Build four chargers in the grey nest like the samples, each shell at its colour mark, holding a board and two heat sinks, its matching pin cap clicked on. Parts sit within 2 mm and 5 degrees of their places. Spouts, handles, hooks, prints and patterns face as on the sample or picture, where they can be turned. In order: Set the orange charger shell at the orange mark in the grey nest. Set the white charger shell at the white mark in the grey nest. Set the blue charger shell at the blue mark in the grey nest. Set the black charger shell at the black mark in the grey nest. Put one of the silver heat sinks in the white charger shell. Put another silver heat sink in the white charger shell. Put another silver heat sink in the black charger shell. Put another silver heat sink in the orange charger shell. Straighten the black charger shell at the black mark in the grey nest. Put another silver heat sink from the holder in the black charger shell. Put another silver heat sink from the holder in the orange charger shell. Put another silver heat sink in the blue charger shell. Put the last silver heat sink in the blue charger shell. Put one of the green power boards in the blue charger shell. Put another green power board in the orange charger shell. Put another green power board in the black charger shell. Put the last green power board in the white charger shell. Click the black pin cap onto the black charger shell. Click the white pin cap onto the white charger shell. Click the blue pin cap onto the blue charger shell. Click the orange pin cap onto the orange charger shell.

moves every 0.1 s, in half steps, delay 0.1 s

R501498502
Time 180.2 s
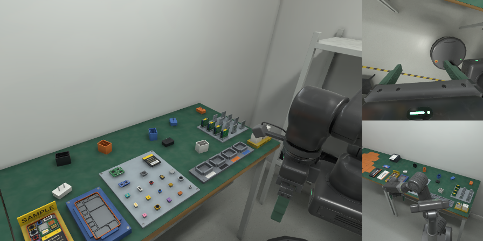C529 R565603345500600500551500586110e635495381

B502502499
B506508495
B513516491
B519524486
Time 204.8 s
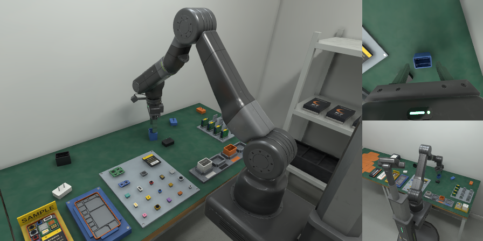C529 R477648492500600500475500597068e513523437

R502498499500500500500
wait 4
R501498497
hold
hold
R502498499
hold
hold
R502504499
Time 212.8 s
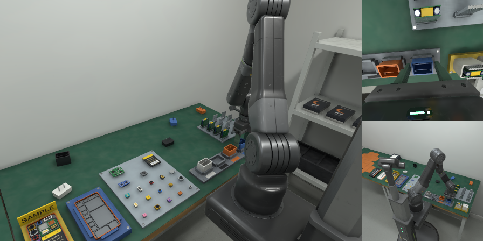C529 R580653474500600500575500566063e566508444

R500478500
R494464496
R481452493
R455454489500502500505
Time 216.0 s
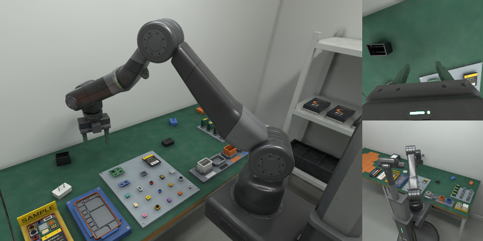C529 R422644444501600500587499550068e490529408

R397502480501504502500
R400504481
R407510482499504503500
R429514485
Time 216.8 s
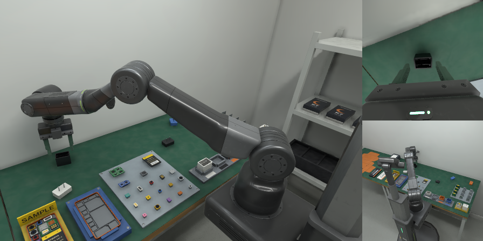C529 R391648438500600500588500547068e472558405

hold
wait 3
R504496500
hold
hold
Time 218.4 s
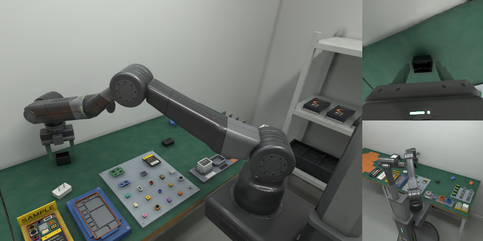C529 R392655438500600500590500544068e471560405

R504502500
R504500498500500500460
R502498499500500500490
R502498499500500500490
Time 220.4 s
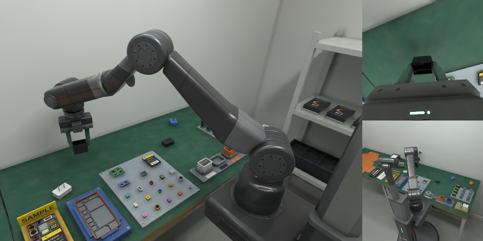C529 R413640439500600500588500547051e484536405

R607498506
R607498506499496498500
R609498505501494497500
R609498505502494499500
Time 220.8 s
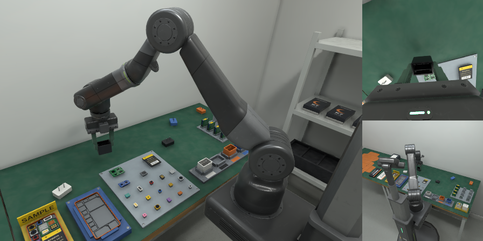C529 R436640440500600500586500550051e496522406

R607498506500494500500
R607498506
R607498506499496498500
R609498505499494498500
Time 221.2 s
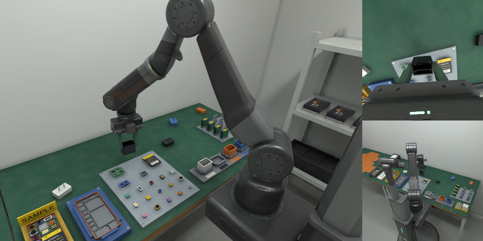C529 R459640442500600500584500554051e508512406

R609498505500494500500
R607498506502496499500
R606498504502496499500
R606498504499494498500
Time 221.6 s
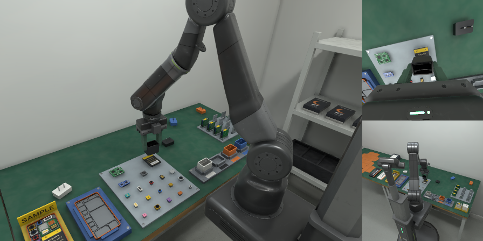C529 R483640443500600501582500557051e519505408

R609498505499494498500
R607500506500496500500
R607500506502496499500
R606498504501496497500
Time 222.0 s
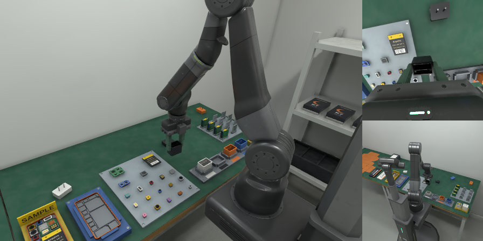C529 R506640444499600500580500560051e530500409

R606498504500494500500
R607500506500494500500
R607500506501496497500
R603500506501496497500
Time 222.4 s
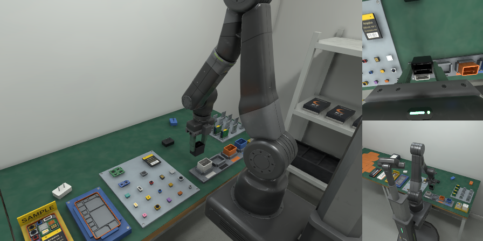C529 R529640446499600500577500563051e541497411

R593506504500496500500
R580514504500496500500
R551522504
R523524502501498497500
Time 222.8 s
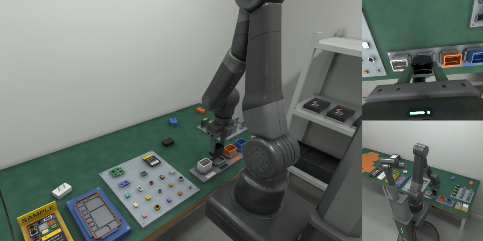C529 R548642447499600500575501566051e549496415

R504516500
R500504500
hold
hold
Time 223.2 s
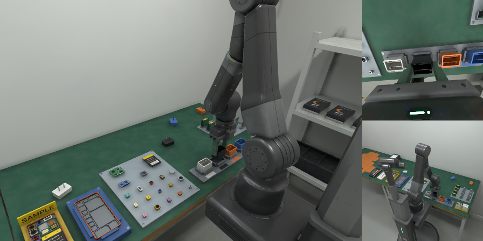C529 R550645447500600500575499566051e548498420

hold
hold
R499500498
R497502499
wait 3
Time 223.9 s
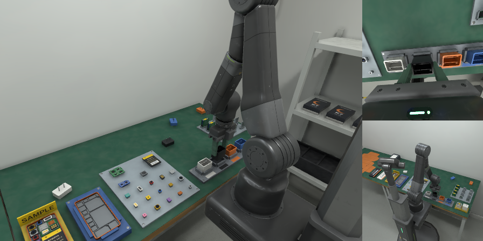C529 R549646447500600500575499566051e547498420

R499502498
R499506498
R502508499
R502510499
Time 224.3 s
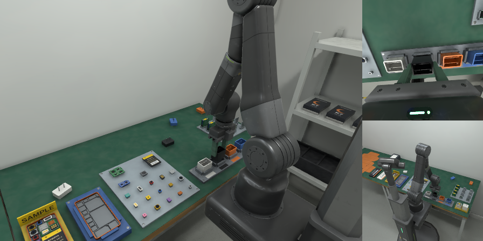C529 R549647447500600500575499566051e547499421

R502516499
R499522498
R499524498
R502522499
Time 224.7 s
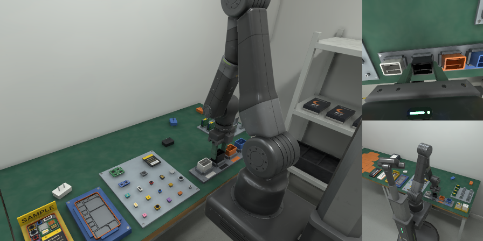C529 R549651447500600500575499566051e544501426

R502512499
hold
hold
hold
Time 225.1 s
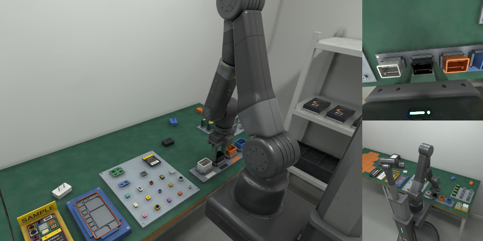C529 R549653447500600500575500566051e541504429

R500502500500500500512
hold
hold
hold
hold
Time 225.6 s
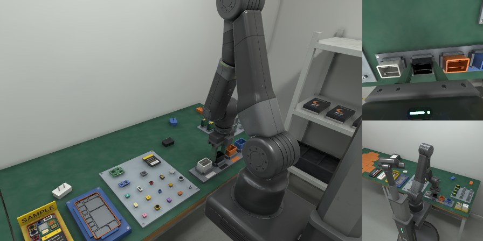C529 R549653447500600500575500566052e541504429

hold
R501496497
R501486497
R501474502
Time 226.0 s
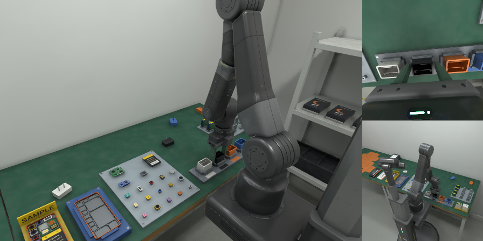C529 R549653447500600500575500566063e541504429

R505460511
R513452523500500500486
R526460550
R538474575
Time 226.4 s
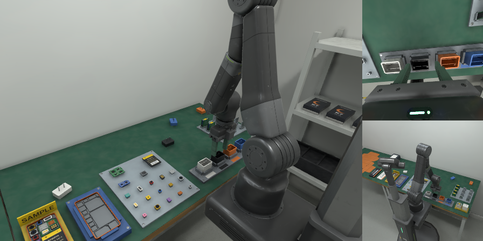C529 R551645449500600500575500566063e549498421

R545486589
R547494593
R547500593
R545500594
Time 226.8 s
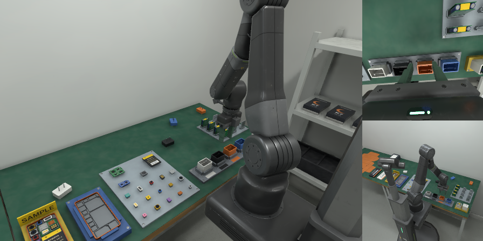C529 R560641468500600500575500566049e556499427

R545500594
R546500591
R546500591
R546502591
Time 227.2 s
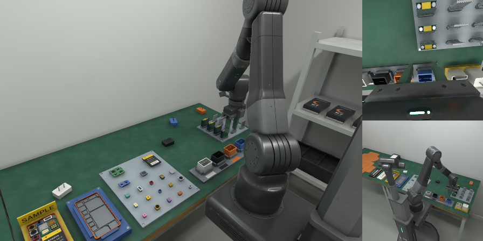C529 R570641488500600500575500566049e562505439

R543506584
R537512573
R523514549
R512514525
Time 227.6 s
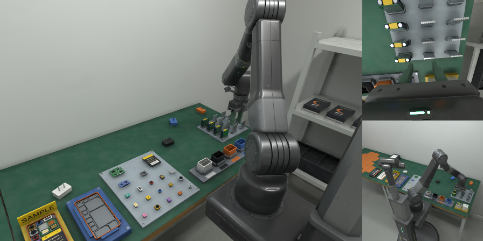C529 R579643507500600500575500566049e566512451

R504508509
R502502499501500502500
hold
R499498498
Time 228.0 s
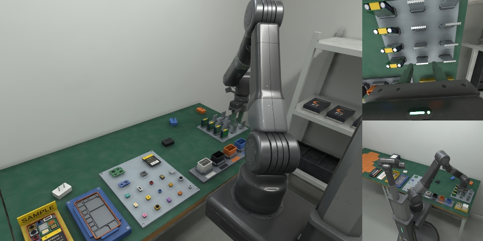C529 R581645511500600500575500566049e567515454

R499500498
R499504498
R499510498
R499514498
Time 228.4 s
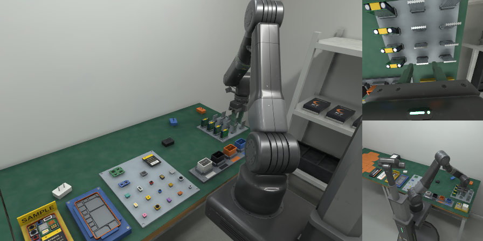C529 R581646511499600500575501566049e568515454

R499514498499500498460
R499510498499500498460
R499506498502500499460
hold
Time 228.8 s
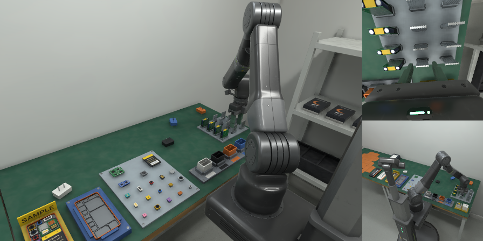C529 R581649511500600500575500566049e567517456

hold
R501498497500500500468
hold
hold
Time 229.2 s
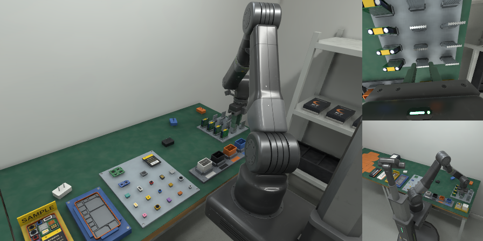C529 R581649511500600500575500566032e567517456

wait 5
R498498496
hold
hold
hold
R501486497
R500470496
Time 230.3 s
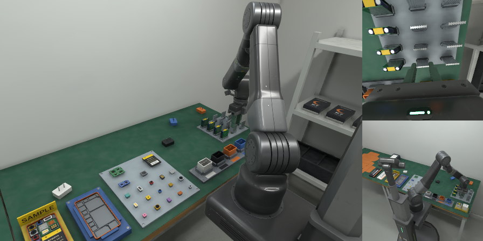C529 R581649511500600500575500566032e567517456

R495450489
R488436479
R476446460
R463468442
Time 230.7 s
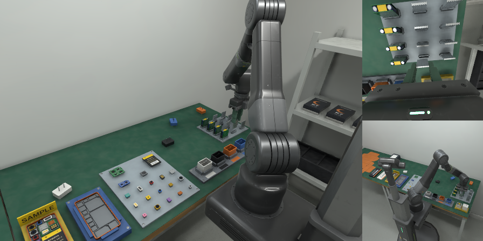C529 R580640509500600501575500566032e567511449

R453484425
R446490415
R443494410
R441494411
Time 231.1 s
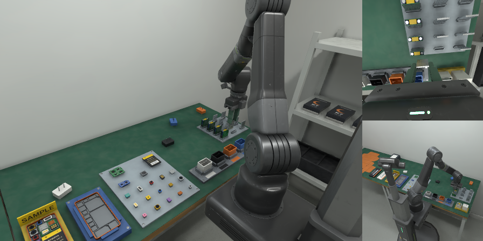C529 R570635494500600501575499566032e562503437

R442494412
R444494411
R444494411
R444494411
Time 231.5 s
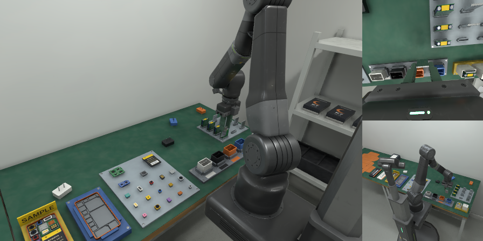C529 R557634475501600501575499566032e557498424

R444494411
R442494412
R442494412
R444496411
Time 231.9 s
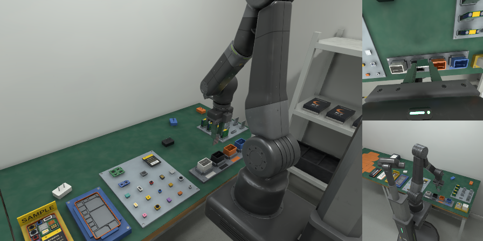C529 R545633456501600501575499566032e554494410

R448500419
R454506431
R469514455
R485518478
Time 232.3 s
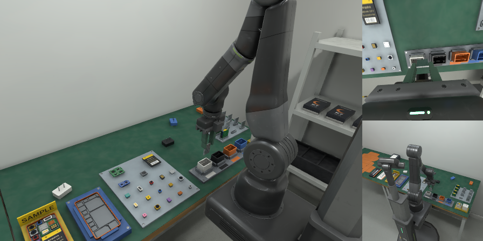C529 R534633438501600501575499566032e553492400

R495512494
hold
hold
hold
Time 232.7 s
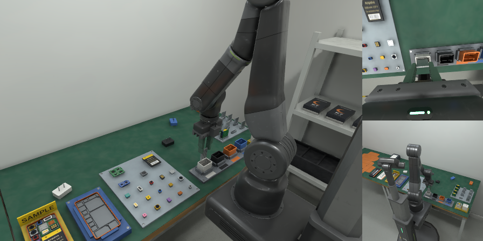C529 R532636435500600500575500566032e550493401

hold
R500500500
R501502502
hold
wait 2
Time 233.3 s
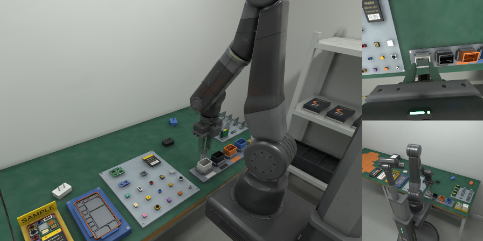C529 R532636436500600500575500566032e549493401

R500504500
R502508499
R502514499
R500518500
R500520500
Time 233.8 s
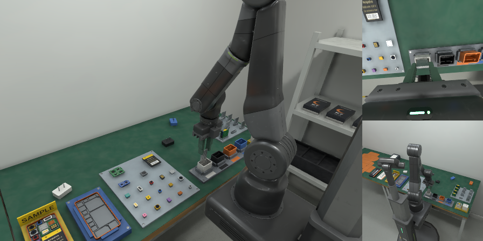C529 R532638436500600500575500566032e547494403

R500522500
R500526500
R502530499
R502528499
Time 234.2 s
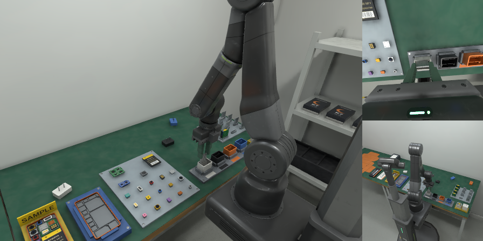C529 R532643436500600500575500566032e541496408

R502522499
hold
R500502500
hold
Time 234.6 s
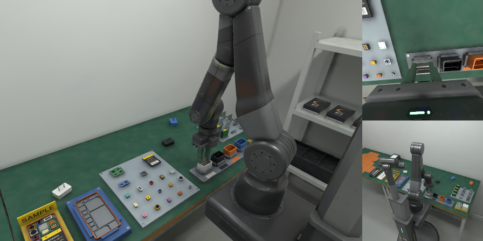C529 R532648436500600500575500566032e535499412

hold
R499500498502500499512
hold
hold
hold
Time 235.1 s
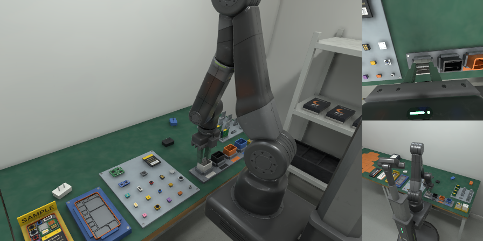C529 R532648435501600501575499566032e535500412

hold
hold
R502492499
R502482499
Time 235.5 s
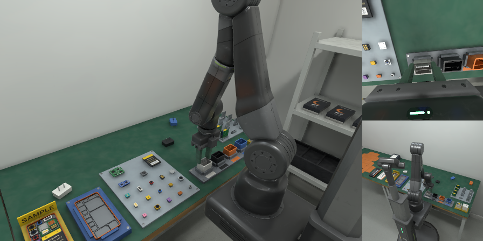C529 R532648435501600501575499566044e535500412

R507472510500500500505
R515464531
R526466554
R537478573
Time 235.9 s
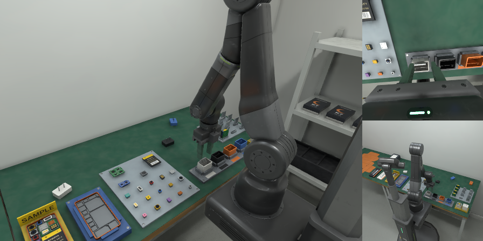C529 R534642438501600501575499566044e542496409

R543490586
R546498591
R546502591500500500500
R545504589
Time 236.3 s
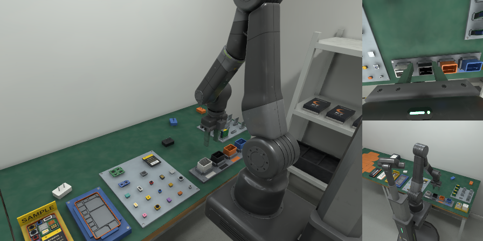C529 R542639456500600501575499566049e549497417

R545504589
R545504589
R545504589
R545502589
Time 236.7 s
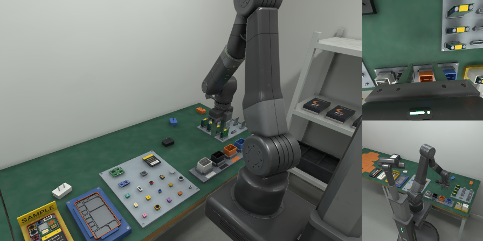C529 R552640476500600500575500566049e553501430

R544502587
R544502587
R544504587
R544504587
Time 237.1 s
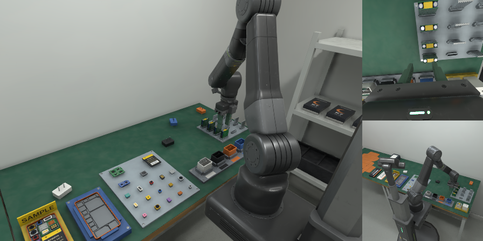C529 R562641496500600500575500566049e558507442

R543508584500500500500
R538512575
R530514557
R517514532
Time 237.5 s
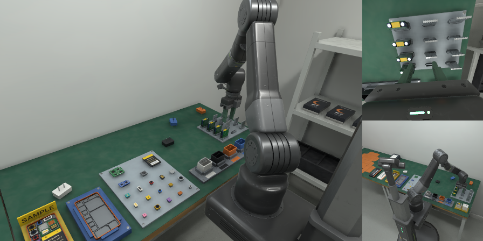C529 R571643515500600500575501566049e562515454

R508510512
R502504504
hold
hold
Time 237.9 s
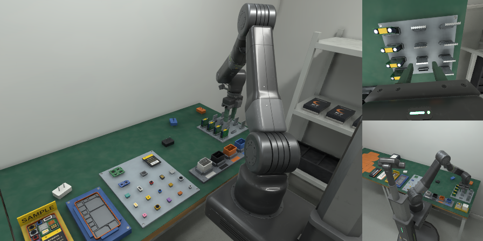C529 R574645519500600500575500566049e563518458

hold
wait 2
R499496494
hold
hold
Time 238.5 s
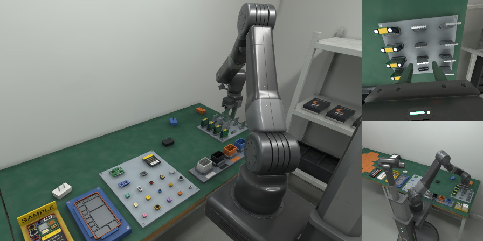C529 R573645519500600500575500566049e563518457

hold
R499504498
R499512498
R499514498
R499514498500500500460
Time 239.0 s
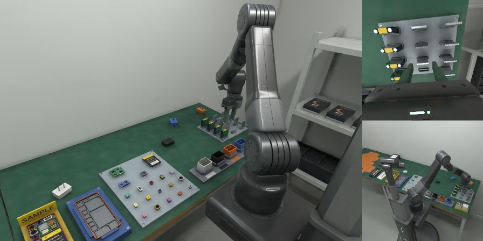C529 R573646519500600500575500566049e563518458

R499510498500500500460
R499506498500500500460
R501502497500500500460
hold
